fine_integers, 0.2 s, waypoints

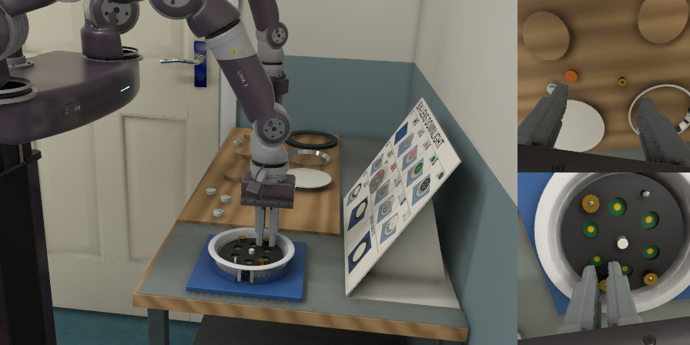R 481 -14 51, 0 0 -100, -98 -18 0, 13. L 355 450 141, 1 -1 -100, 18 98 -1, 72. Base. Camera 718 -951 553, -25 90 -36, 96 28 4
48077,-1359,5112,24115,-20131,18,1256,35512,44973,14066,2883,31220,-140,7247,0,0,0

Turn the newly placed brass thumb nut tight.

47602,-1312,5128,18298,-25517,-114,704,35502,44945,13997,3007,31214,-149,7247,-7,-76,-6
